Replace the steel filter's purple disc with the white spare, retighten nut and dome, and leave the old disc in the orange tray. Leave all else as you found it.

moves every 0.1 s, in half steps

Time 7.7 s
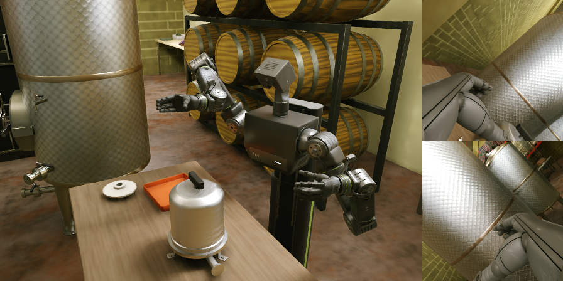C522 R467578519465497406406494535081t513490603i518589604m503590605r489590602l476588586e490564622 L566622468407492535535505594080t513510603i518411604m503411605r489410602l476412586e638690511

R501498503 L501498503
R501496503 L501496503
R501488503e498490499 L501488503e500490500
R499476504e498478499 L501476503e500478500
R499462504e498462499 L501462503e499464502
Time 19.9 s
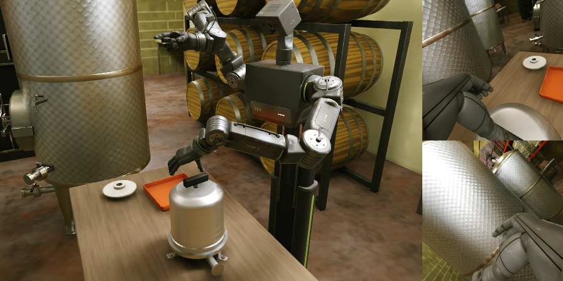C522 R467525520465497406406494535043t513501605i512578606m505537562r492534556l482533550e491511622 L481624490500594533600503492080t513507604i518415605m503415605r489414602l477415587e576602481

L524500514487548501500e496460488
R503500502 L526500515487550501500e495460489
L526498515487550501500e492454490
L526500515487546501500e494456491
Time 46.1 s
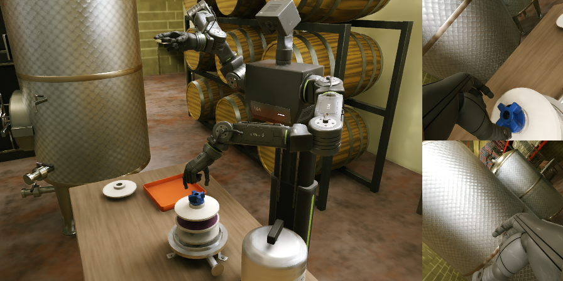C522 R467525520465497406406494535043t513501605i512578606m505537562r492534556l482533550e491511622 L488638488500600500596500528036t513494605i513427605m505463562r492466555l482468550e583589474

hold
hold
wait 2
L503498499
hold
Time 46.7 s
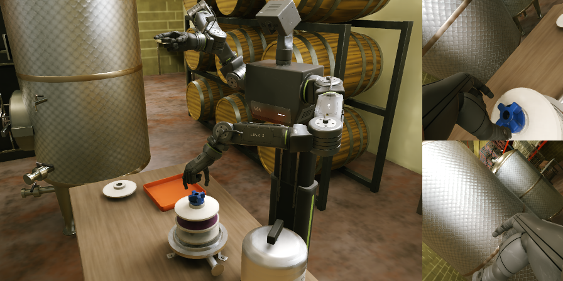C522 R467525520465497406406494535043t513501605i512578606m505537562r492534556l482533550e491511622 L487638488500600500596500528036t513494605i513427605m505463562r492466555l482468550e583589474

hold
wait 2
L493502507502500501500
L481506514
L472514520
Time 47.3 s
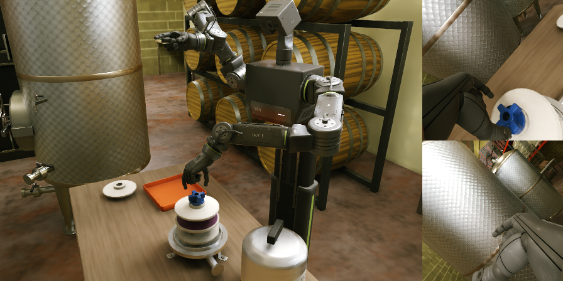C522 R467525520465497406406494535043t513501605i512578606m505537562r492534556l482533550e491511622 L486638488500600500596500528036t513494605i513427605m505463562r492466555l482468550e582590474

L465520522
L473530518
L481536514
L493538507
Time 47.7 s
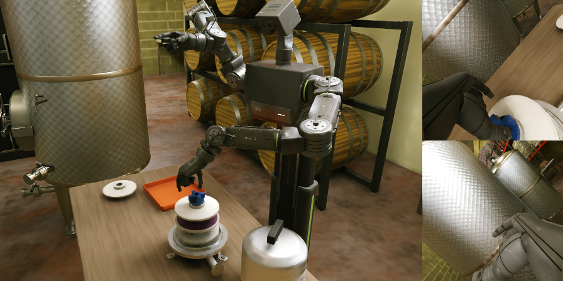C522 R467525520465497406406494535043t513501605i512578606m505537562r492534556l482533550e491511622 L481642491500600501596500528036t513494605i513427605m505463562r492466555l482468550e577592477

L498536503
L495526504
L489514505
L479504503
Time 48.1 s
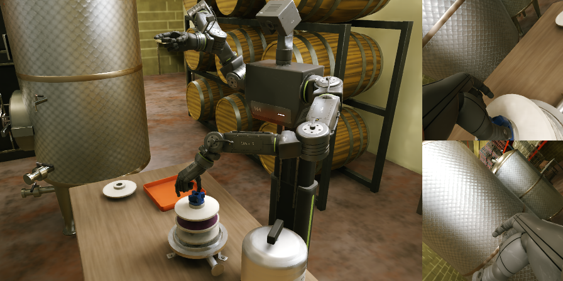C522 R467525520465497406406494535043t513501605i512578606m505537562r492534556l482533550e491511622 L480647492500600501596500528036t513494605i513427605m505463562r492466555l482468550e576595478

L474500499
L473498494
L475498490t500497500
L482498490t500496500
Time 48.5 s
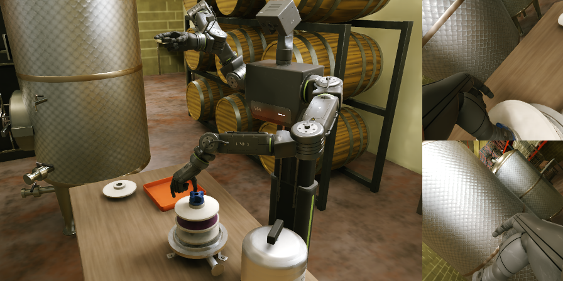C522 R467525520465497406406494535043t513501605i512578606m505537562r492534556l482533550e491511622 L476647491500600501596500527040t513498605i513427605m505463562r492466555l482468550e572595480

Lt500495500
Lt500494500
hold
Lt500494500
